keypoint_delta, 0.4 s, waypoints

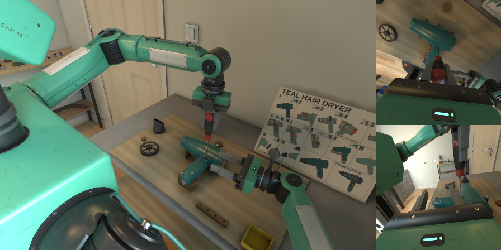R 104 475 472, -87 0 49, 49 1 87, 56. L 78 408 575, 0 100 0, 92 0 -38, 29. Base. Camera 651, 1 58 81, 100 -2 0

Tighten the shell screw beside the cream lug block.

R500500500500500500500500500 L502500499460501499535501499 B500500500
